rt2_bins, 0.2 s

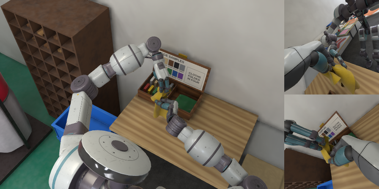R 665 139 281, 17 94 -30, 91 -27 -32, 0, tips 22 52 154, 32 65 156, 6 61 153. L 700 139 352, -14 -22 -97, 56 78 -26, 0, tips 11 -54 151, 28 -58 153, 6 -68 157. Base. Camera -220 -305 1524, 54 34 -77, 52 -85 -1

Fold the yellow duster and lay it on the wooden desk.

0 129 126 132 128 128 128 255 128 128 128 128 128 128 128 128 128 128 127 132 128 128 128 246 126 158 137 129 101 134 127 109 131 128 128 128
